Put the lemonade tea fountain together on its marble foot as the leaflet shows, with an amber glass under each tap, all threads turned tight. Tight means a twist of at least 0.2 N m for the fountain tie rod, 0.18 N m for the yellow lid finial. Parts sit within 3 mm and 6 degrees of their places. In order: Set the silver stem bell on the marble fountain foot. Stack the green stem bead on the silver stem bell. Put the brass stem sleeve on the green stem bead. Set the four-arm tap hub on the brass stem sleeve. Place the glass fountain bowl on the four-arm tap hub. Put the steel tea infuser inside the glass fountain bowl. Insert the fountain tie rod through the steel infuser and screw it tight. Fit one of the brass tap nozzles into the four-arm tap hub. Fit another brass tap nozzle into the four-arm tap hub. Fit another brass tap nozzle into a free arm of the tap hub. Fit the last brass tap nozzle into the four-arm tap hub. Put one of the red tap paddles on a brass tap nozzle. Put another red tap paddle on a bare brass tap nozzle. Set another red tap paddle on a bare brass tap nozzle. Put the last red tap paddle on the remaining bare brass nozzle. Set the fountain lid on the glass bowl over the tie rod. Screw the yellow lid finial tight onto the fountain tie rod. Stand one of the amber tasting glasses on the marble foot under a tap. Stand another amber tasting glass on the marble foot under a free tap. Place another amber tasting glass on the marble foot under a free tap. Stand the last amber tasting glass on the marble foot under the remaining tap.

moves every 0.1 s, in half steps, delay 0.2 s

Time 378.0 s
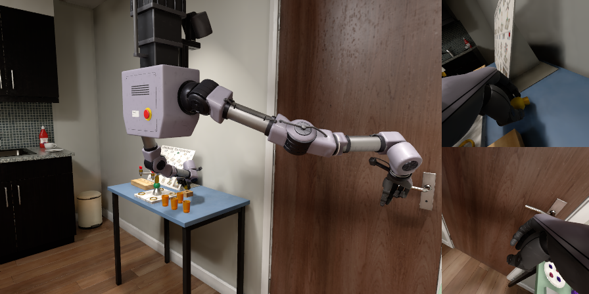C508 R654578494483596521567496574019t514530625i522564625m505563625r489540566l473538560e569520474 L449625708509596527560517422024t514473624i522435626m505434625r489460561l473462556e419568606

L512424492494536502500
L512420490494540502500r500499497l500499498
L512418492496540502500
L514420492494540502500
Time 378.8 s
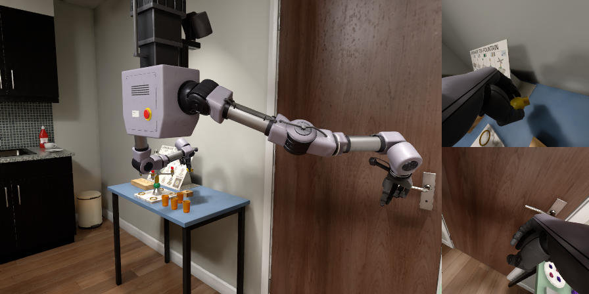C508 R654578494483596521567496574019t514530625i522564625m505563625r489540566l473538560e569520474 L454594704517598514515512402024t514473624i522435626m505434625r488458556l472461552e405568606

L512420492494538502500
L514418492494540502500
L514418494494540502500
L514420494494538500500
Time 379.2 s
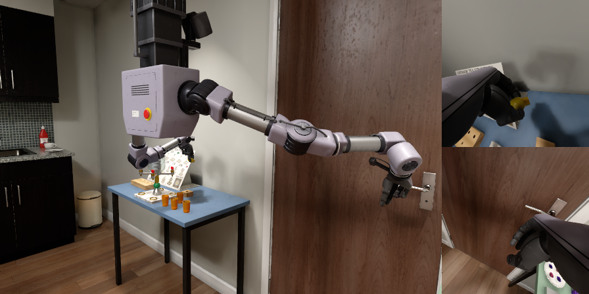C508 R654578494483596521567496574019t514530625i522564625m505563625r489540566l473538560e569520474 L457575702518598505482508402024t514473624i522435626m505434625r488458556l472461551e396562616

L514420494494538500500
L514422492494538502500
L514424492494538502500
L516448492496534500500
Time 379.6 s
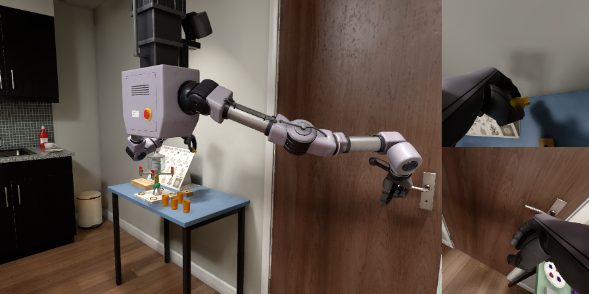C508 R654578494483596521567496574019t514530625i522564625m505563625r489540566l473538560e569520474 L460561700517598497459504409024t514473624i522435626m505434625r488458556l472461551e392555625

L516474492496532500500
L516504490496528502500
L514518492498522502500
L510516494498512500500
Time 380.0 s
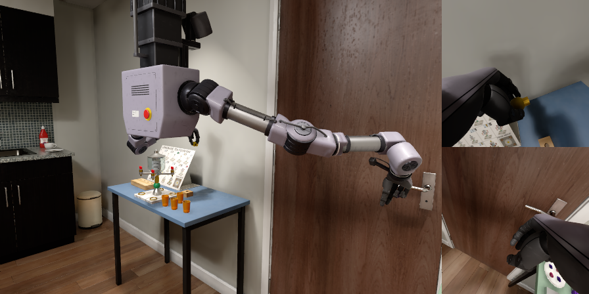C508 R654579494483596521567496574019t514530625i522564625m505563625r489540566l473538560e569520474 L463552697514598490438501422024t514473624i522435626m505434625r488458556l472461551e390547634

hold
hold
hold
B499500500
